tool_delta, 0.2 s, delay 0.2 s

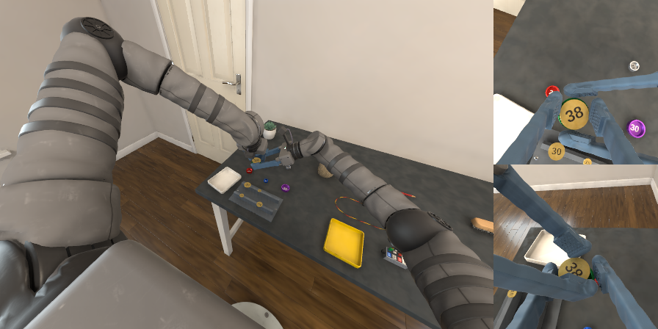R 44 477 527, -81 53 24, 29 0 96, 44. L 43 458 530, 18 86 49, 94 0 -34, 37. Camera 592, 0 68 73, 100 0 0

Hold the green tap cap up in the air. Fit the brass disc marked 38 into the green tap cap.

R500500500500500500493 L497500506500500500495
